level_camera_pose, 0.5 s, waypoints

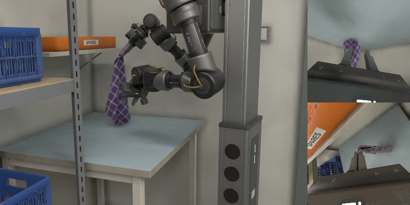R -154 79 1782, -70 71 3, 45 41 79, 2. L -117 291 1586, -34 68 65, -93 -12 -36, 36. Base. Camera 1236, 0 18 98, 100 1 0
R461520695430571503545541579002 L471573646466568565407488464036 B500500500

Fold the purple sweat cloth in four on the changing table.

R472533689437578501559547566001
